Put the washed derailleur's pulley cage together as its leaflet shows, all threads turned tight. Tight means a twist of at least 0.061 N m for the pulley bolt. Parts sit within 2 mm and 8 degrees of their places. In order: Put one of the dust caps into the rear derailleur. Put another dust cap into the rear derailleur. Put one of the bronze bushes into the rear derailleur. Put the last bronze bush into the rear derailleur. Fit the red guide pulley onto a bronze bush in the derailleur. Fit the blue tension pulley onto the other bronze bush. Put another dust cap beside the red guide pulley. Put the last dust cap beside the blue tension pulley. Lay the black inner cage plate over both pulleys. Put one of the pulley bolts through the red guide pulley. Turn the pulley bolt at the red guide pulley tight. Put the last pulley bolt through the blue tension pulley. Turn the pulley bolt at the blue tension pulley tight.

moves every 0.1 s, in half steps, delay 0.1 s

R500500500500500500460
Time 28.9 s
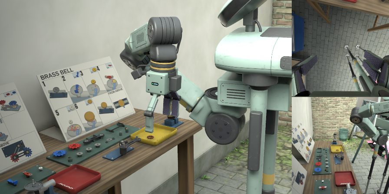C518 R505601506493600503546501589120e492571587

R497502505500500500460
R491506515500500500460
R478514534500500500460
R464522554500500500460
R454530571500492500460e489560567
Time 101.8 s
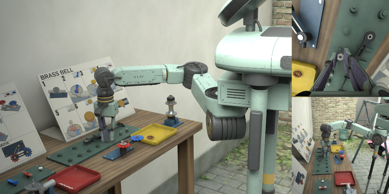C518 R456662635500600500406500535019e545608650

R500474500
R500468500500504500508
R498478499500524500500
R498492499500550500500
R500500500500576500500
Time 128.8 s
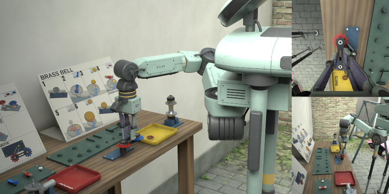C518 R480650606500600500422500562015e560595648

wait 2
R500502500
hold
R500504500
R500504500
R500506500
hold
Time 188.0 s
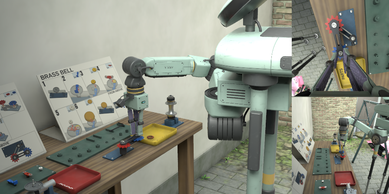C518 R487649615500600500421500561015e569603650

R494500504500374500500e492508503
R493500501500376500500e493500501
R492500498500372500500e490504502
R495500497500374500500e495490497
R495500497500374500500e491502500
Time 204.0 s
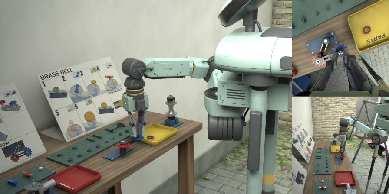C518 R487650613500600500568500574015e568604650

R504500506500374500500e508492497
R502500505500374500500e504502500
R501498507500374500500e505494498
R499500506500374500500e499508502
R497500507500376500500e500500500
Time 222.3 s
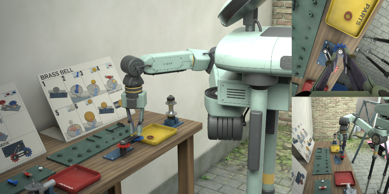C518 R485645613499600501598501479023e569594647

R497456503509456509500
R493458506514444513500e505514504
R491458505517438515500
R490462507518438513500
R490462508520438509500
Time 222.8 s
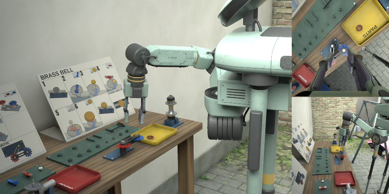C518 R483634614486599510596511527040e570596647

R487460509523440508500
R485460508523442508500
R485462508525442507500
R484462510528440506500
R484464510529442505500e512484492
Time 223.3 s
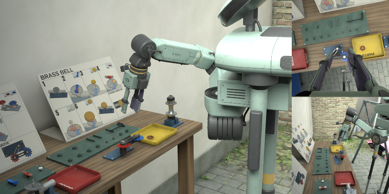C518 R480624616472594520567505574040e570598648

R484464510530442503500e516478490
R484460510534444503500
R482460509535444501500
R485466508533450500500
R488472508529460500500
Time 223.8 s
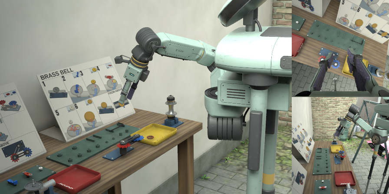C518 R475614619458586529521478595040e571595647

R493482506520472500500
R497492503
hold
hold
R500500500500500500500
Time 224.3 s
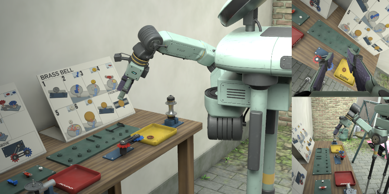C518 R475612619455584531513472595040e571596647

hold
hold
hold
hold
hold
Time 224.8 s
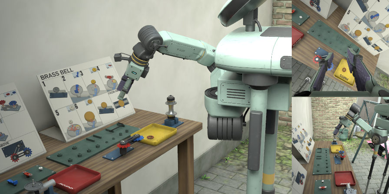C518 R475612619455584531513472595040e572596647

done
